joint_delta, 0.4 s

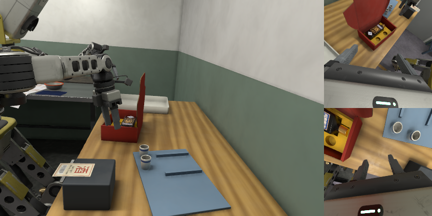R joints 106 55 -99 115 -91 85 29, 437 -224 115, 20 -4 -98, 49 -86 13, 57. L joints 32 65 -8 125 -75 75 -20, 391 191 202, 32 -72 -62, -91 -40 0, 110. Torso joints 318. Base. Camera 457 -990 411, 19 94 -29, 98 -17 7

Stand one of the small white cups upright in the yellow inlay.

R435529508378448381533497 L500500500500499500500500 B500500500
